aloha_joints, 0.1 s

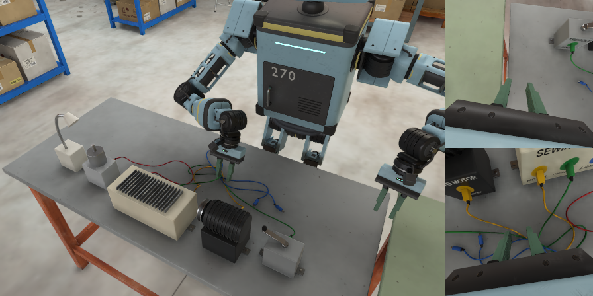R joints 53 28 -62 111 34 -97 63, 440 -112 85, 34 1 -94, 2 -100 0, 32. L joints 72 83 -73 122 68 -62 32, 415 397 174, 41 -7 -91, -18 -98 -1, 32. Torso joints 509. Base. Camera 1132 284 911, -65 -38 -66, -49 87 -1
[1.255, 1.457, -1.278, 2.134, 1.191, -1.075, 0.567, 0.29, 0.925, 0.486, -1.073, 1.945, 0.593, -1.686, 1.105, 0.29, 0.509, 0.000, 0.000, 0.000]

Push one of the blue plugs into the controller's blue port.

[1.254, 1.457, -1.278, 2.134, 1.191, -1.074, 0.566, 0.29, 0.938, 0.338, -1.118, 1.876, 0.534, -1.731, 1.157, 0.29, 0.509, 0.000, 0.000, 0.000]
